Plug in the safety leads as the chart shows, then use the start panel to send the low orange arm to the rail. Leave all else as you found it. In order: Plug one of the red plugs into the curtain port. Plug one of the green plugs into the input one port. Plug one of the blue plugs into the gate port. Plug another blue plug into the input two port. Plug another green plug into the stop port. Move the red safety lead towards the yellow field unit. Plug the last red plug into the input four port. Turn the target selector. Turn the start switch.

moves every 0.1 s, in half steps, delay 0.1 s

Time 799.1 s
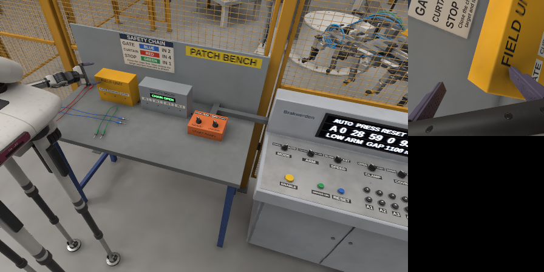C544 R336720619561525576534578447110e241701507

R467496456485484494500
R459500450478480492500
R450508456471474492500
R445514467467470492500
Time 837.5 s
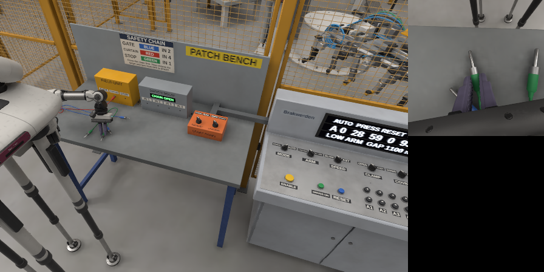C544 R362769527500590457400500500013e272721545

R500490500
R500470500
R499444502
R501422503500498500500
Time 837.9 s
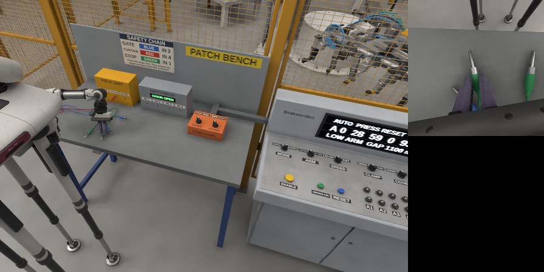C544 R362764528500591458400500500013e272719545

R510414507500484500500
R523422513500466500500e499446497
R532442520500452500500e493446493
R536468525500444500500e494460491
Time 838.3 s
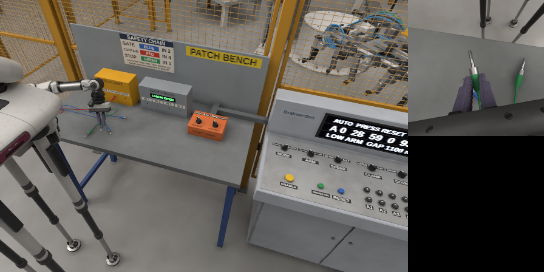C544 R366748530508591459402500480013e272709545

R540488527500440500500e491478492
R541498528500440500500e493480493
R540500530500440500500
R538502529501440498500
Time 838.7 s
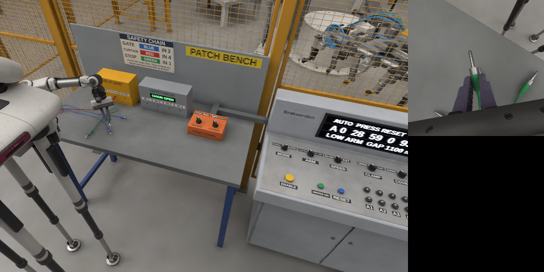C544 R374747536524591466419499442013e271704543

R538500529503440499500e496472492
R537500530502440501500e502462494
R537500530500440500500e506460495
R536500529500440500500e506460495
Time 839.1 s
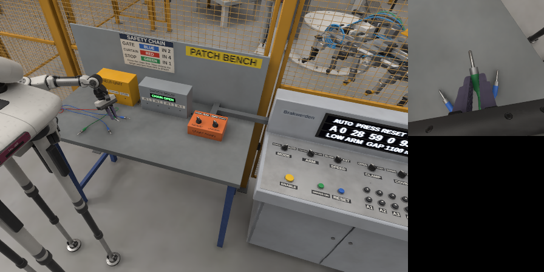C544 R382747542536591479450499413013e271698542

R535500531501442498500e511458495
R535498531503442499500e519448496
R535500531502440501500e524450500
R535500531500440500500e530474509
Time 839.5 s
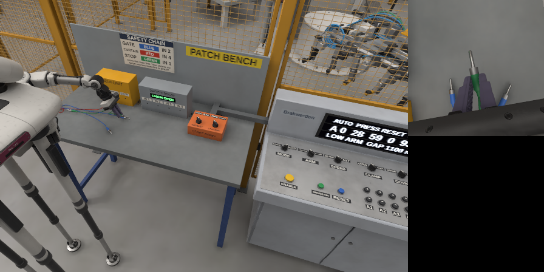C544 R389747548541591496489500401013e275688542

R533500533500440500500e531500519
R533500533500440500500e536502522
R532500532500440500500e542500524
R532500532502440501500e546498525
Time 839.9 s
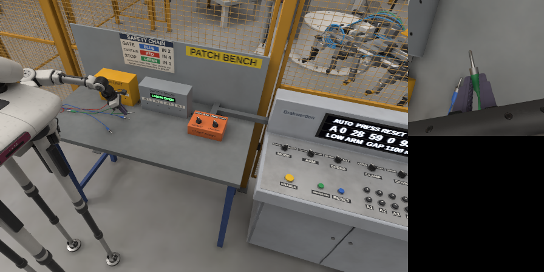C544 R396747554539591512531500405013e282687546

R530500530502440501500e553490522
R530500530502440501500e558502525
R530498530501438498500e562500523
R530500530501438498500e565510525
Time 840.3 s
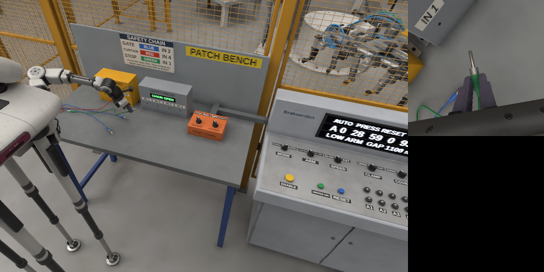C544 R402747561530591527567500426013e294688551

R529500532500440500500e568514525
R529504532500440500500
R527514538500446500500
R528530544502454501500
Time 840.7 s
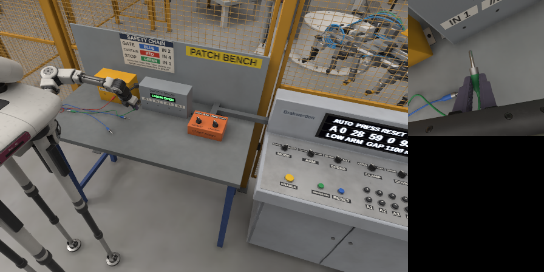C544 R408748567517591537591500459013e308689555

R523540545500470500500
R516538537500486500500
R506526526e509512504
R505512511e504500501
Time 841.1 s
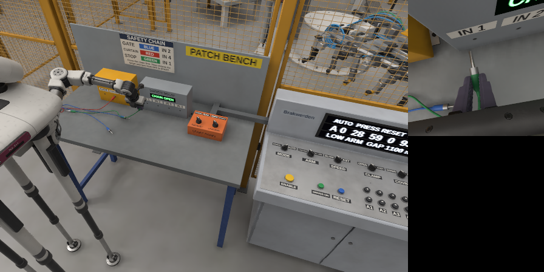C544 R411755575511591539596500472013e315693557

hold
R500500500
hold
hold
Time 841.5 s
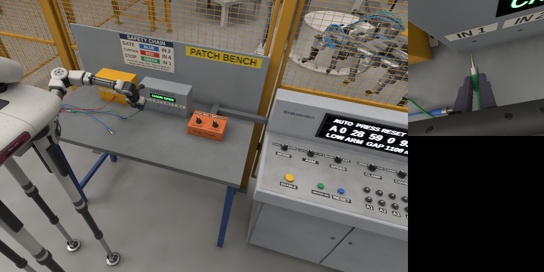C544 R411756576511591539596500472013e315692557

hold
hold
hold
hold
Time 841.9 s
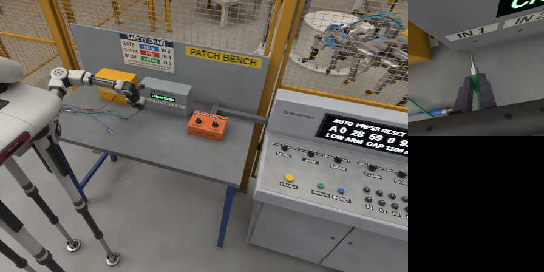C544 R411756576511591539596500472013e315692557

hold
hold
hold
hold
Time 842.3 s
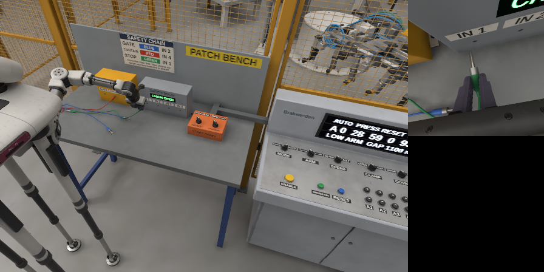C544 R411756576511591539596500472013e315692557

hold
hold
hold
hold
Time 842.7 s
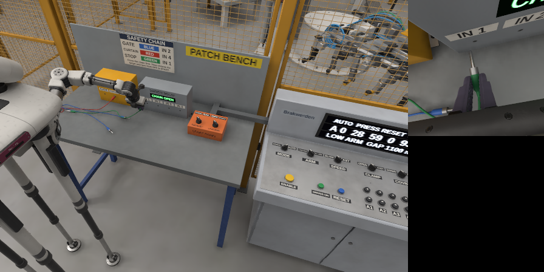C544 R411756576511591539596500472013e315692557

hold
hold
R503500499
R513500502500498500500
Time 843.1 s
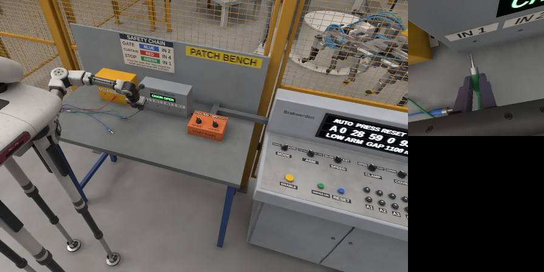C544 R411756575511591539596500472013e315692557

R521500505500496500500
R521500512
R513500516
R506500519
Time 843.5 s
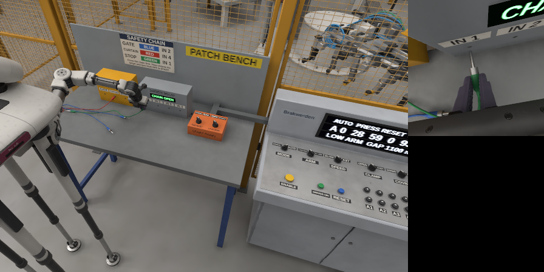C544 R415756578510591539597500474013e319693557

R505500518501500498500
R506500519
R505498521
R504498519
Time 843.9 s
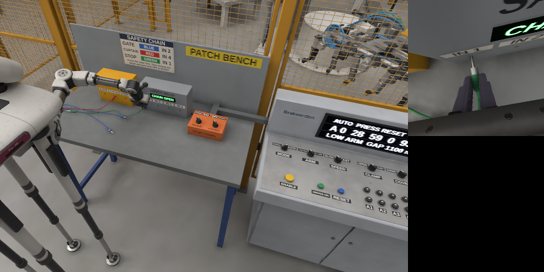C544 R416756581511591539596500474013e320694557

R504498522
R506500523
R506500526e508494498
R509500533e508494498
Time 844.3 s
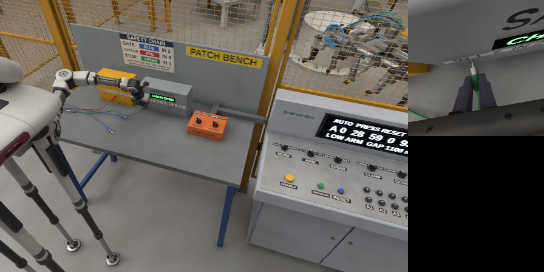C544 R417756583510592537596500473013e321695558

R509500536e507500500
R507498529
hold
R500498510
